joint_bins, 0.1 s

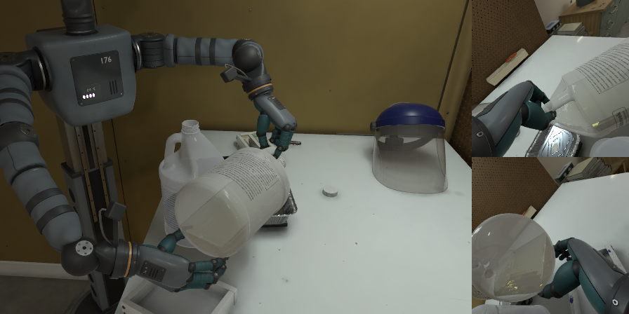R joints 81 18 -133 31 -146 -54 -19, 606 -40 134, -23 95 -23, 95 17 -27, 73, tips 15 3 124, 21 91 126, 4 90 125, -12 91 122, -27 92 108. L joints 88 50 -78 97 63 -76 69, 551 186 223, 3 -22 -98, -95 -30 4, 0, tips 15 -41 122, 17 -49 122, 6 -45 63, -10 -43 55, -22 -42 51. Torso joints 789. Camera 1076 -379 643, -66 58 -48, 66 75 1

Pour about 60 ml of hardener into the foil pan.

128 128 128 128 128 128 128 193 128 128 128 129 127 128 128 128 128 128 128 128 128 128 128 128 128 128 128 128 128 128 0 128 128 128 128 128 128 128 128 128 128 128 128 128 128 128 128
